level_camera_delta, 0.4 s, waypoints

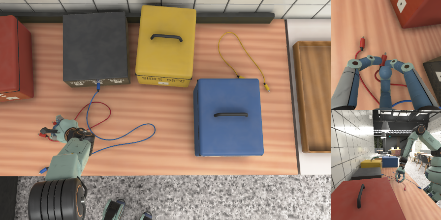R -415 1146 154, -60 71 37, 58 6 81, 13, tips 0 -19 142, 2 3 143, 18 -11 96. Base. Camera 1192, 1 98 18, 100 -2 0

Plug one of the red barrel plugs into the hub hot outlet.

R540490550505557496497t500507497i496490495m500500501 B500500500
